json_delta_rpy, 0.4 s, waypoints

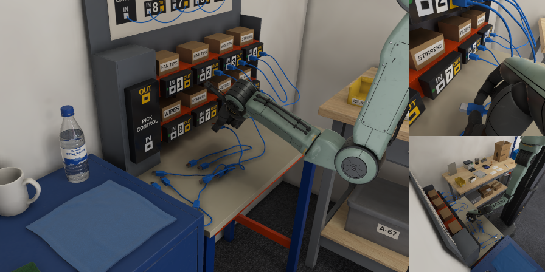R 609 -9 115, 48 13 -87, 24 -97 -1, 4, tips 23 38 129, 25 67 132, 8 54 75, -14 52 67. Base. Camera -176 830 714, 63 -61 -48, -69 -72 2

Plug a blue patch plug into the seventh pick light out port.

{"arm": {"position": {"x": 33.8, "y": -66.0, "z": -8.4}, "rotation": {"roll": -0.2, "pitch": 0.1, "yaw": -9.3}, "grip": 0.00, "thumb": {"thumb_x": 2.3, "thumb_y": 20.5, "thumb_z": -11.0}, "index": {"index_x": 4.1, "index_y": -18.9, "index_z": -12.5}}}
